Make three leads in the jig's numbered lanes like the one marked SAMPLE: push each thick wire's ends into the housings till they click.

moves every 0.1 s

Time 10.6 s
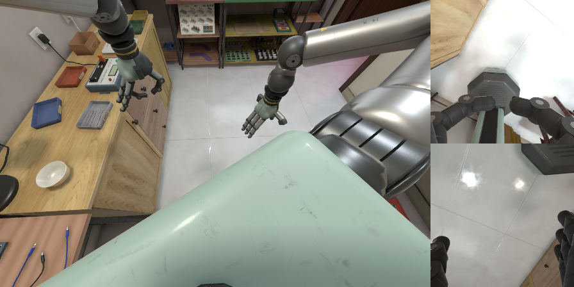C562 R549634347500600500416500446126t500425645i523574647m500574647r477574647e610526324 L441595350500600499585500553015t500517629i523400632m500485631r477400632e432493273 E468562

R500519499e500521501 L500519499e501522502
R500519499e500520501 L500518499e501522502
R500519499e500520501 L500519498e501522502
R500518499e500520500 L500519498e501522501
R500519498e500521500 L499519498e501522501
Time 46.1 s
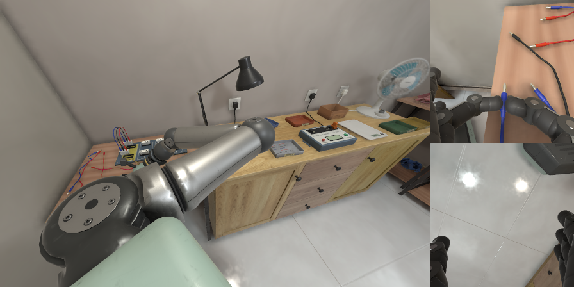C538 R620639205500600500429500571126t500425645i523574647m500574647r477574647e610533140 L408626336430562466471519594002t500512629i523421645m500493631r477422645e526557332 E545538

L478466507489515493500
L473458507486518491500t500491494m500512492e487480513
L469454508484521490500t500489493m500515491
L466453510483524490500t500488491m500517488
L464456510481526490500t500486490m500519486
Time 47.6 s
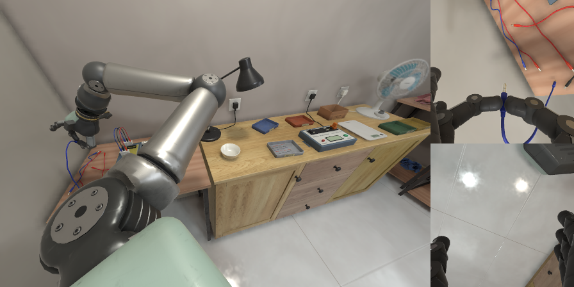C538 R620640205500600500429500571126t500425645i523574647m500574647r477574647e611533140 L374582358433574504565561454001t500512629i523421645m500493631r477422645e494535352 E545538

L537521515477536500500e531518489
L541526514479535501500
L543529514481533502500
L544531514482531502500
L545533515483529503500
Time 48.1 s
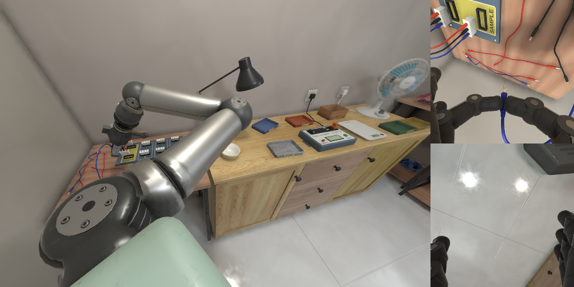C538 R620639205500600500429500571126t500425645i523574647m500574647r477574647e610533140 L397597367437576517517535408001t500512629i523421645m500493631r477422645e512548344 E545538

L544533516485527504500
L539533519486525504500
L529530524487523503500m500522484
L520526528489521503500t500488491i500501500m500517489r500502500e502542492
L507522536491518503500t500491493i500502501m500512493r500503501e487557502
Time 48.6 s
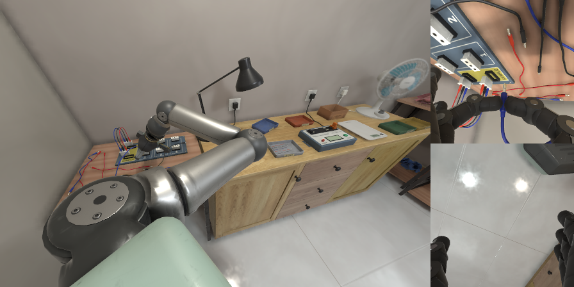C538 R620640205500600500429500571126t500425645i523574647m500574647r477574647e610533140 L414614380440576525473511404001t500512629i523422645m500493631r477424646e524567333 E545538

L490519545493514503500i500501500r500502500e471545516
L476515546495510502500t500490492i500501500m500514491r500499500e465521525
L470513540497508501500t500488491m500517489
L471510526498505501500t500487490m500519487
L474507513t500486489m500521485
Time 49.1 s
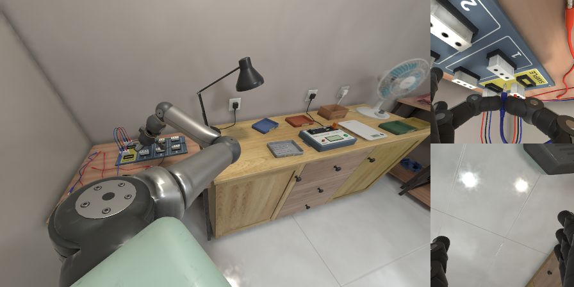C538 R620639205500600500429500571126t500425645i523574647m500574647r477574647e610533140 L402622399441576527459501409001t500512629i523423645m500493631r477423646e508580343 E545538

L482504505m500520486
L492501501t500489492i500502501m500515491r500502500
Lt500492494m500511494
L499499499i500501500r500501500
Li500499500r500498500
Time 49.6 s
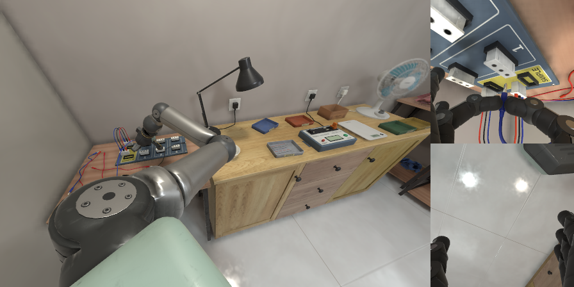C538 R620639205500600500429500571126t500425645i523574647m500574647r477574647e610533140 L399623400441576528459501409001t500512629i523424646m500493631r477425646e504581346 E545538

hold
hold
L499499499
hold
hold
hold
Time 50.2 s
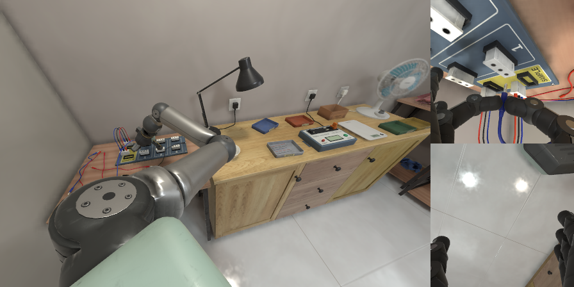C538 R620639205500600500429500571126t500425645i523574647m500574647r477574647e610533140 L399623400441576528459502409001t500512629i523423646m500492631r477423646e504581346 E545538

L499502499505500499500
L498506498509500498500
L498508498507500499500
L499508499504500499500
L499508499
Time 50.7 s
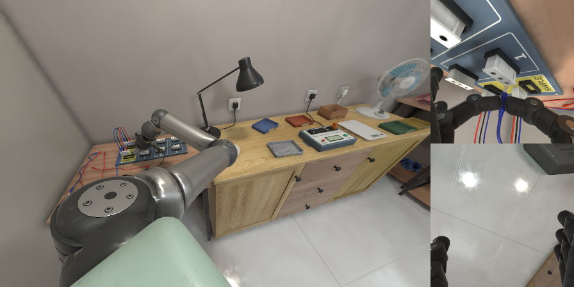C538 R620639205500600500429500571126t500425645i523574647m500574647r477574647e610533140 L399626400443574535459511410001t500512629i523423646m500492632r477423646e505584344 E545538

L499508499501500500500
L499506500
L500505500i500499499m500513492r500500499
Lt500491494m500516489
L499503499t500490493m500518487r500499499
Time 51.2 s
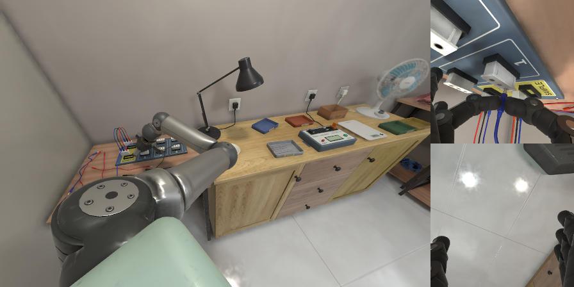C538 R620640205500600500429500571126t500425645i523574647m500574647r477574647e610533140 L399628400443573536459512410001t500511628i523422645m500492632r477423645e505586343 E545538

Lt500488493m500520485
Lt500487492m500522483
Lt500490494m500519487
L500501499t500497498m500507496
L500500499t500501500m500501500
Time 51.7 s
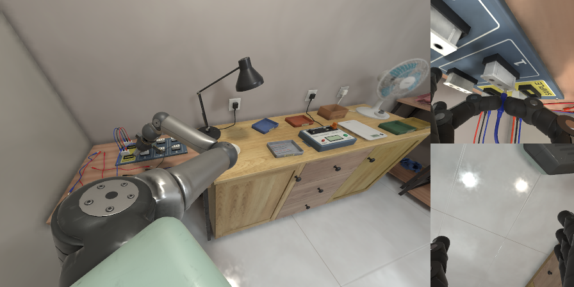C538 R620640205500600500429500571126t500425645i523574647m500574647r477574647e610533140 L399628400443573536459512410001t500511628i523422645m500492632r477422645e505586343 E545538

L499499500m500499500
Lt500501500
Lt500502500m500498500
Lt500504500i500499499m500496500r500499499
Lt500505500i500491495m500494499r500491496
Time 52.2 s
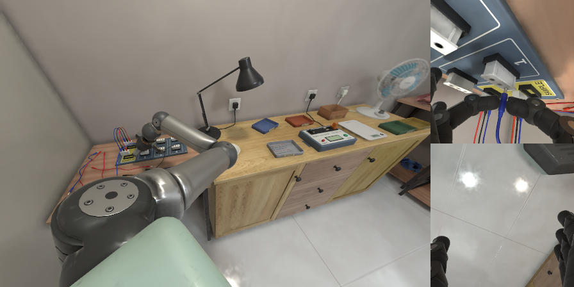C538 R620639205500600500429500571126t500425645i523574647m500574647r477574647e610533140 L399628400443574536459512410007t500514628i523422644m500489632r477422644e505586343 E545538

Lt500503501i500486492r500483491
L500500499t500501501i500482489m500497499
L499499499i500486491r500487491
L498495500496500500500i500489492r500490492
L496491501493500500500
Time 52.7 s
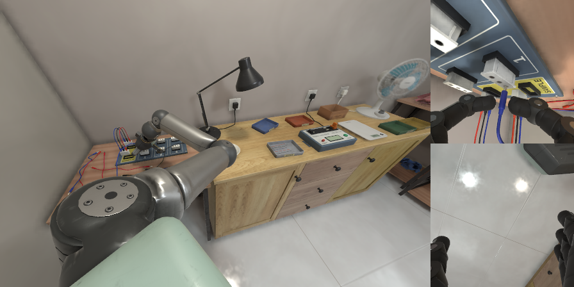C538 R620639205500600500429500571126t500425645i523574647m500574647r477574647e610533140 L398626400443575533459508409013t500516629i523400632m500485631r477401632e505585344 E545538

L496490501492500500500i500496497m500501500r500495496
L496491501492500500500e488498508
L497494500495500500500e489503505
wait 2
Lt500499500m500502500
Lt500495500m500505500
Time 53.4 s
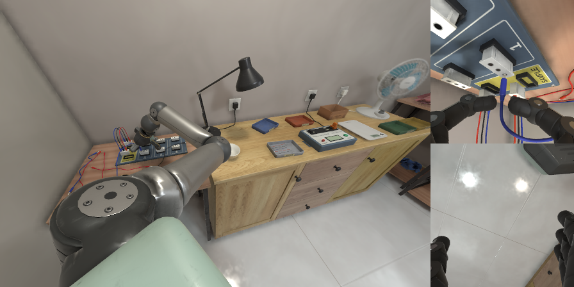C538 R620639205500600500429500571126t500425645i523574647m500574647r477574647e610533140 L397624400443578526459500409011t500516629i523398629m500487631r477397629e500583347 E545538

Lm500505500
Lm500505500
Lt500496500m500505500
Lt500496500m500505499
Lt500496500m500501499
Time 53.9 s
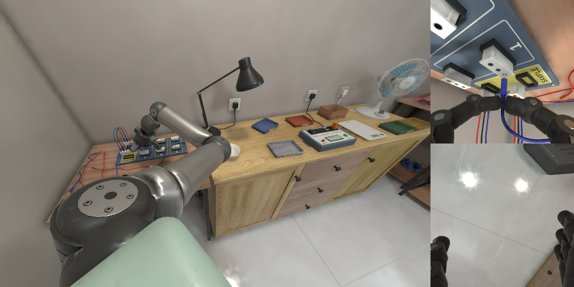C538 R620639205500600500429500571126t500425645i523574647m500574647r477574647e610533140 L397623400443578526459500409000t500511629i523398629m500492631r477397629e500583347 E545538

Lt500498498m500505497
Lt500497498i500502501m500507496r500502501
L500502500i500503502r500503502
L500503499i500503502r500503502
L501505499t500497498i500504503m500508496r500504504
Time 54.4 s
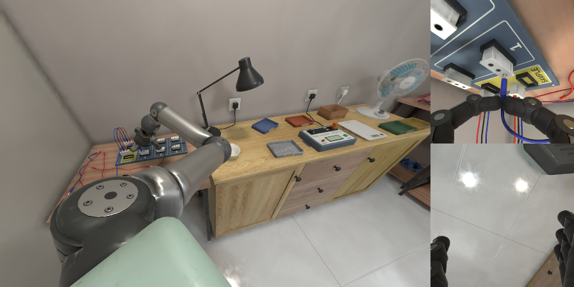C538 R620639205500600500429500571126t500425645i523574647m500574647r477574647e610533140 L397624400442577526459500409000t500510629i523400631m500492631r477400631e500584347 E545538

L501506499r500503503
L500507500t500496498i500503503m500509495r500505504
L498508500i500503503m500510495r500501501
L498508501t500495497i500504503m500511494r500499499
L497508501
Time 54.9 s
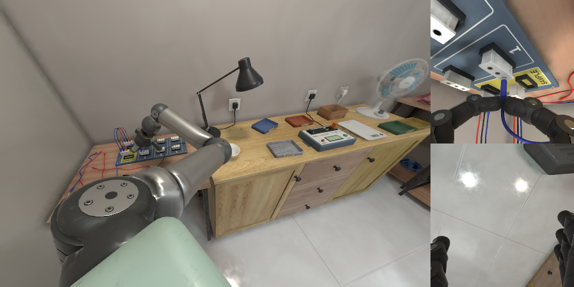C538 R620640205500600500429500571126t500425645i523574647m500574647r477574647e610533141 L397624400442577527459500409000t500510628i523405636m500493630r477405636e500585347 E545538

Lt500494497m500512494r500499499
Lt500493497i500502502m500513493r500502501
Li500503502r500503502
Lt500492496m500514492r500504503
Li500500499m500515492r500505503
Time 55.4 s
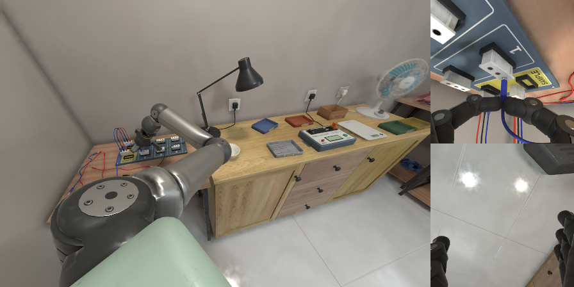C538 R620640205500600500429500571126t500425645i523574647m500574647r477574647e610533141 L397625400442577527459500409000t500511628i523410639m500493630r477407637e500585347 E545538

L498509500t500491496i500501501m500516491
L498510500t500491495i500502501m500516490r500503502
L499510500499500499500t500490495i500504502m500517490r500503502
L499509500
Lt500489494i500502501m500518488r500503502
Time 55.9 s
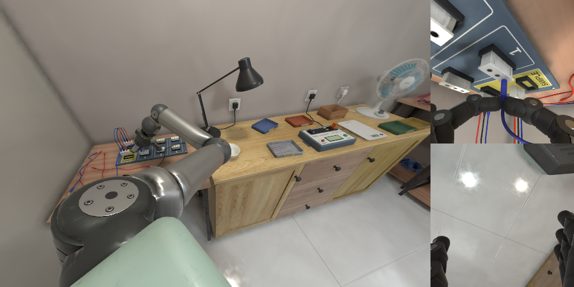C538 R620640205500600500429500571126t500425645i523574647m500574647r477574647e610533141 L397625400442577526459500409000t500510628i523413640m500493630r477413640e500585347 E545538

L499508500
Li500502502m500520487r500503501
Lt500488493i500503502
Lm500521486r500502501
L499509500
L499510500t500487492i500502501m500522485r500502501
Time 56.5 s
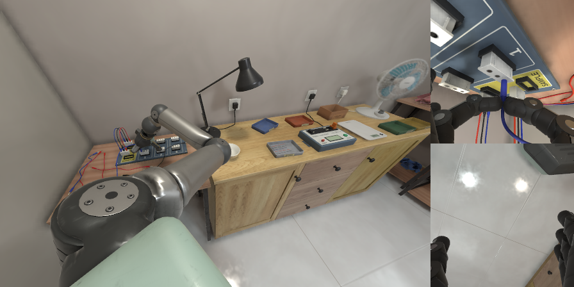C538 R620640205500600500429500571126t500425645i523574647m500574647r477574647e610533141 L397626400442577526459500409000t500510628i523416642m500493630r477416642e500585347 E545538

Lt500486492i500503501m500523484r500503501
hold
Lt500485491i500503501m500524483r500502501
hold
Li500501501m500525482r500502501
L499506500t500489494i500495498m500519488r500496498
L500503499t500496498i500484491m500507495r500485491
Lt500504501i500481488m500495500r500484491
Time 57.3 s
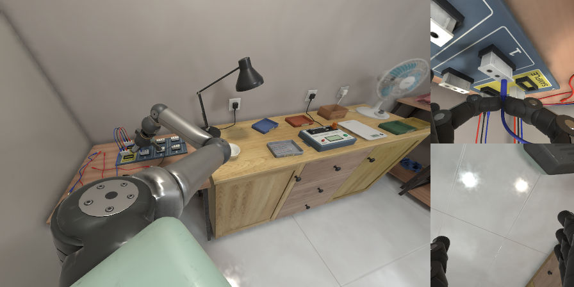C538 R620640205500600500429500571126t500425645i523574647m500574647r477574647e610533140 L397625400443578526459500409000t500510628i523414641m500493630r477415641e500585347 E545538

Lt500508501i500483488m500491500r500483488
Lt500509502m500490501
L499499500t500506501m500494501r500494495
Lt500502500m500498500r500497497
L501498499i500499499m500501500
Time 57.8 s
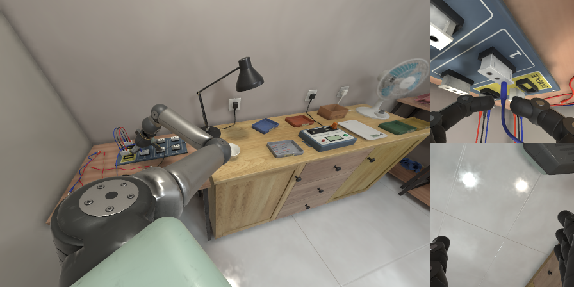C538 R620639205500600500429500571126t500425645i523574647m500574647r477574647e610533140 L398626400443578526459500409017t500518629i523398630m500484631r477398630e500585346 E545538

L511495494m500501500
L521491488502498499500
L522489480507487494500
L517490475513475488500
L509493475517465484500e512461504
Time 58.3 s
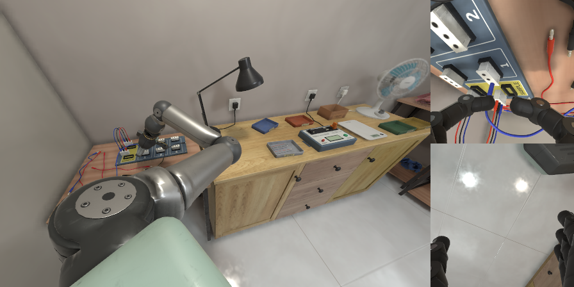C538 R620639205500600500429500571126t500425645i523574647m500574647r477574647e610533140 L407622391446581523484517403016t500518629i523399630m500484630r477398629e508581343 E545538

L502497477519459482500e505453509
L500499479519456482500e497461510
L499500481517455484500e491470510
L499500483516455486500e491469509
L498500484515454487500e491460508
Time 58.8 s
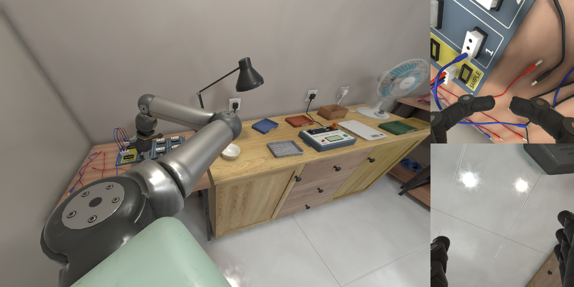C538 R620640205500600500429500571126t500425645i523574647m500574647r477574647e610533140 L408622380458590511566539436016t500518629i523399630m500484630r477398629e507560348 E545538

L499500484514452487500e488459507
L498500485513452488500
L497500485512452490500
L496499485510451491500
L496500484509450493500
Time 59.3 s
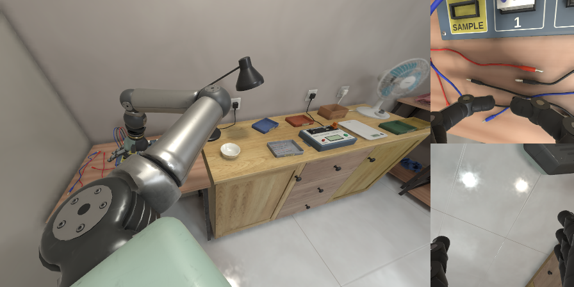C538 R620639205500600500429500571126t500425645i523574647m500574647r477574647e610533140 L407621372470595500594530515016t500518629i523399630m500484630r477398629e498542352 E545538

L495500484508449494500
L494500485506450495500e475478505
L493500486504450496500e474477504
L493500486503449497500
L492500486502449498500
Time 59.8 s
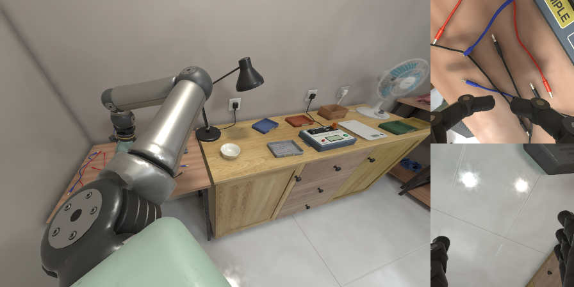C538 R620639205500600500429500571126t500425645i523574647m500574647r477574647e610533140 L404621363485598487533517593016t500518629i523399630m500484630r477398629e484531354 E545538

L490500487501450500500
L489501488499450501500
L488501489497450502500
L487500490496450503500
L486500490495450504500
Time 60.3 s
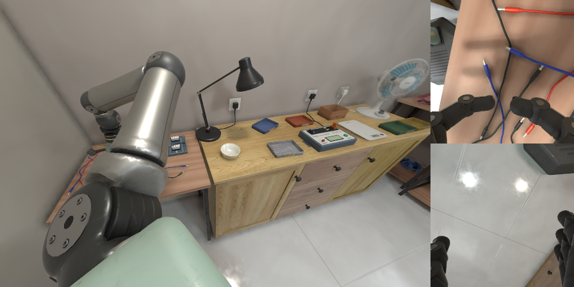C538 R620639205500600500429500571126t500425645i523574647m500574647r477574647e611533140 L398622357500597476443520580016t500518629i523399630m500484630r477398629e466522354 E545538

L485500490493450505500
L484500490492450507500
L482501491491452508500
L481502494490457507500
L481504495491463507500
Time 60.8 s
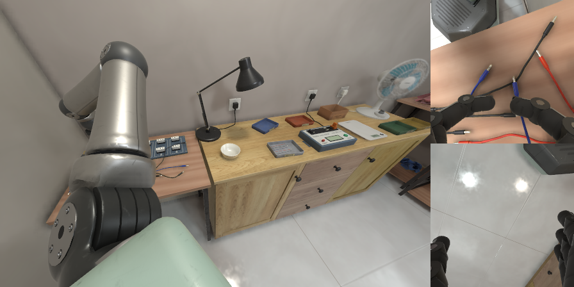C538 R620639205500600500429500571126t500425645i523574647m500574647r477574647e611533140 L389622353514593466401516503016t500518629i523399630m500484630r477398629e443517350 E545538

L486510497494477505500
L493515498498491502500
L498511499
hold
hold
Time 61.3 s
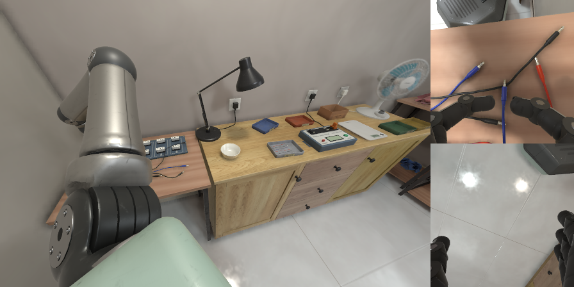C538 R620639205500600500429500571126t500425645i523574647m500574647r477574647e611533140 L386627353516592465401512489016t500518629i523399630m500484630r477398629e436520349 E545538

L499499498500500500500
L499499499
hold
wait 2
L501499499
hold
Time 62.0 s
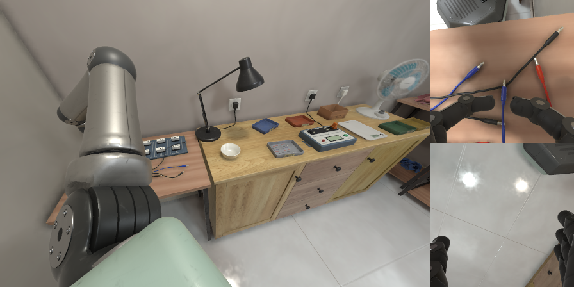C538 R620639205500600500429500571126t500425645i523574647m500574647r477574647e611533140 L386627353516592464401512488016t500518629i523399630m500484630r477398629e436520349 E545538

hold
hold
L500507499499501500500
L501515500498501500500
L501518500
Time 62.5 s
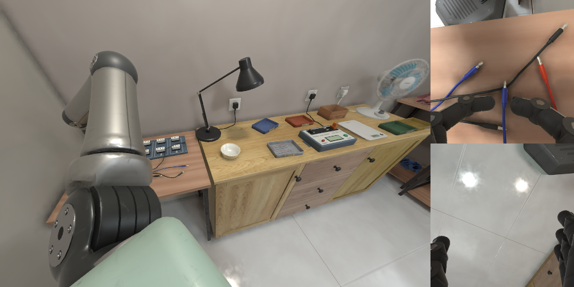C538 R620639205500600500429500571126t500425645i523574647m500574647r477574647e611533140 L387631353515591462401512489016t500518629i523399630m500484630r477398629e435522350 E545538

L500517499499501499500
L500513498
L500509497499500500500
hold
hold
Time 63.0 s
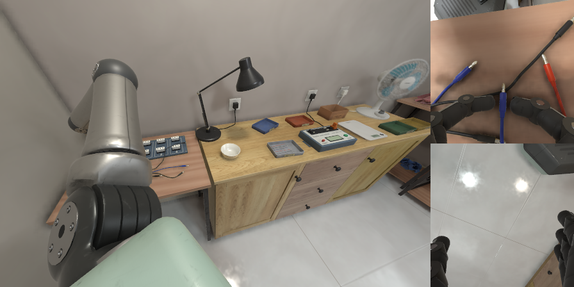C538 R620639205500600500429500571126t500425645i523574647m500574647r477574647e611533140 L387637352516591461401513490016t500518629i523399630m500484630r477398629e433526352 E545538

L500499499t500499500m500502500
Lt500495500m500505500
hold
Lm500505500
Lt500496500m500505500
Lm500505500
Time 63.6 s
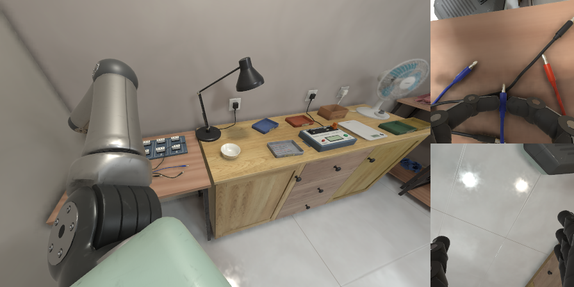C538 R620639205500600500429500571126t500425645i523574647m500574647r477574647e611533140 L387637352516591461401513490005t500513629i523399630m500490631r477398629e434526352 E545538

Lt500501500m500501500
Lt500497497i500501500m500508495r500501501
Lt500492494i500503502m500515489r500503503
Lt500487491i500506505m500520485r500505504
L500498499i500505504r500506505
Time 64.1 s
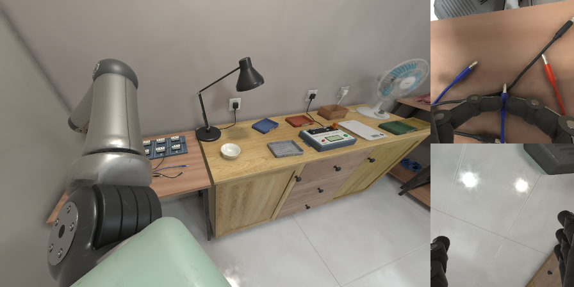C538 R620639205500600500429500571126t500425645i523574647m500574647r477574647e611533140 L387637352516591461401513490002t500512628i523405635m500493630r477400631e434526352 E545538

L500492499t500489494i500505504m500516490r500506505
L500484499t500493497i500505503m500511494r500506505
L500480499t500493496r500507505
L500480499i500502501r500507504
L499487499i500504503m500511493r500507504
